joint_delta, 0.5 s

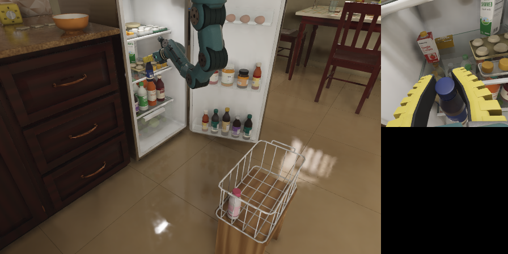R joints 51 -19 49 81 35 -51 -35, 383 -390 680, 86 -35 -37, -38 -92 0, 25. Torso joints 112. Base. Camera -95 993 1133, 13 -83 -54, -99 -16 1

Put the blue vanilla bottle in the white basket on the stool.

R445249520740543466459477 B500500500
